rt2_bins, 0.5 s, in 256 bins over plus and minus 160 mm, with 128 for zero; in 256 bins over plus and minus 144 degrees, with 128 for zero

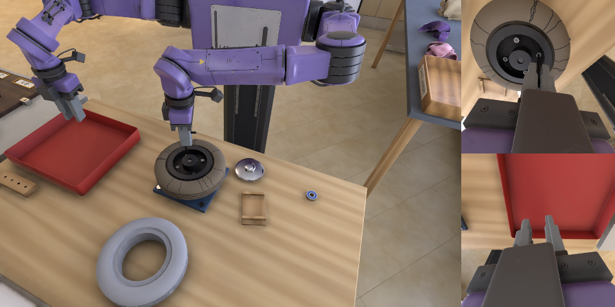R 431 -420 171, 0 0 -100, 0 -100 0, 25. L 426 -96 144, 0 0 -100, -97 -24 0, 8. Base. Camera 898 123 637, -67 -13 -73, -22 98 2

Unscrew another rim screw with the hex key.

0 128 128 128 128 128 128 188 126 125 128 128 128 185 255 128 128 128
